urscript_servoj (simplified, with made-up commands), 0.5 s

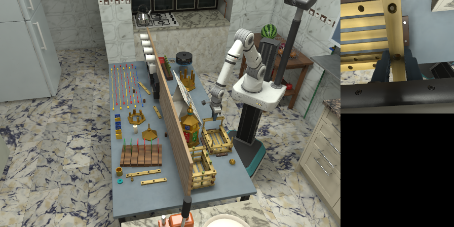R joints 12 32 122 0 26 -149, 490 -93 148, 0 0 -100, -69 -73 0, 21. Torso joints 600. Base. Camera 1823 480 1369, -62 -45 -64, -58 81 0
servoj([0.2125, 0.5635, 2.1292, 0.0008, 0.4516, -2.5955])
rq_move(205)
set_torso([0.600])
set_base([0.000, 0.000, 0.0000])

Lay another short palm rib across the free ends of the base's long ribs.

servoj([0.2132, 0.5826, 2.1293, 0.0009, 0.4315, -2.5962])
rq_move(225)
